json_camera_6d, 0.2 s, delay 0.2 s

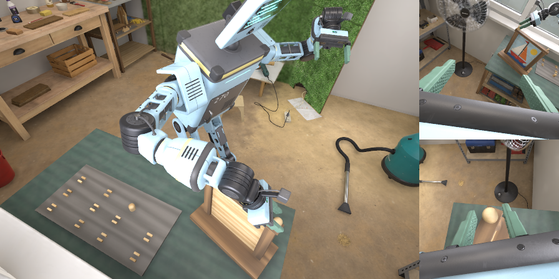R 192 225 640, 62 61 49, -14 70 -70, 44. L 490 -326 911, -13 95 -27, -99 -13 2, 110. Base. Camera 930, 3 -70 -71
{"right": {"position": [0.192, 0.225, 0.640], "rotation": [0.772, -0.362, -0.523, -0.143, 0.703, -0.697], "gripper": 0.044}, "left": {"position": [0.490, -0.326, 0.911], "rotation": [0.018, -0.269, -0.963, -0.992, -0.128, 0.017], "gripper": 0.110}, "base": [0.000, 0.000, 0.000]}

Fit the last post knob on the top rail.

{"right": {"position": [0.147, 0.178, 0.615], "rotation": [0.771, -0.363, -0.523, -0.142, 0.702, -0.698], "gripper": 0.041}, "left": {"position": [0.490, -0.327, 0.911], "rotation": [0.018, -0.270, -0.963, -0.992, -0.128, 0.017], "gripper": 0.110}, "base": [0.000, 0.000, 0.000]}
